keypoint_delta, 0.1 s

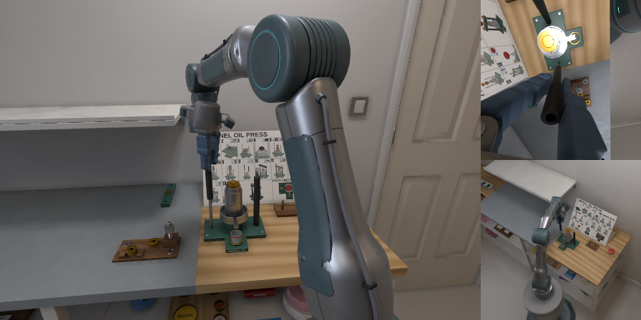R -102 273 698, -1 100 0, -42 0 -91, 17. Base. Camera 515, 0 35 94, 100 1 0

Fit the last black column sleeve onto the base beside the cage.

R498549501498500493505500507 B500500500
